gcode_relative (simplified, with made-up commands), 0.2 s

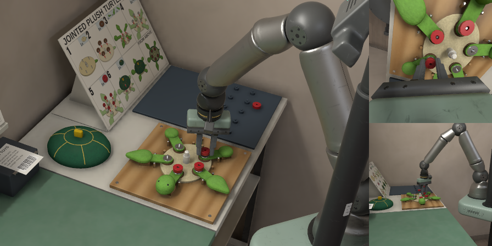R 428 185 37, 0 0 -100, 36 93 0, 24. Base. Camera -707 787 1104, 72 -34 -61, -38 -92 6

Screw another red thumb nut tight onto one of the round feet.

G91 G1 X-0.1 Y0.1 Z0.0 A-0.2 B-0.4 C-24.1 S0.0
